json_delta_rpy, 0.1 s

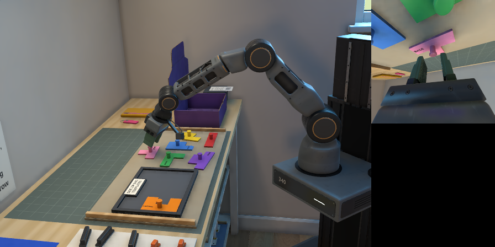R 527 -371 883, 26 -37 -89, 82 57 0, 33. Base. Camera 1067 900 1451, -45 -82 -35, -87 49 -6

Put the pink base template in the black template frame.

{"arm": {"position": {"x": 0.3, "y": -0.7, "z": -1.3}}}
